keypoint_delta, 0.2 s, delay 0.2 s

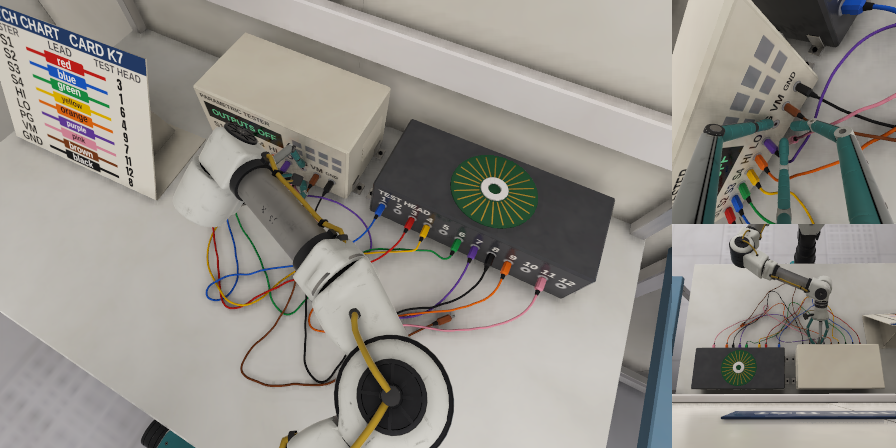R -86 666 449, 33 73 59, -36 68 -64, 27, tips 0 -25 200, 15 9 200, -15 8 200. Base. Camera 724, 0 89 45, 100 0 0

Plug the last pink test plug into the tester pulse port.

R499499498503497502499503496t500499501i503501500m497502500 B500500500
